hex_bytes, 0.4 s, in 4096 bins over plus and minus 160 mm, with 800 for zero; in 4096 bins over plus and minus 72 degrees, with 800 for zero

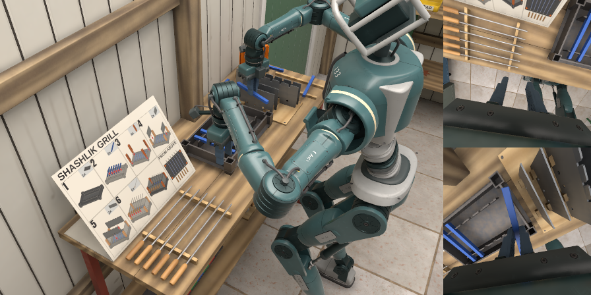R 119 894 1321, 1 100 0, 77 -1 64, 11. L 11 819 886, 0 100 0, 50 0 87, 37. Base. Camera 1041, 0 67 75, 100 0 0

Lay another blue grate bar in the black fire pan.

75E33D911806805614FEE800800800800800800A8B800800800
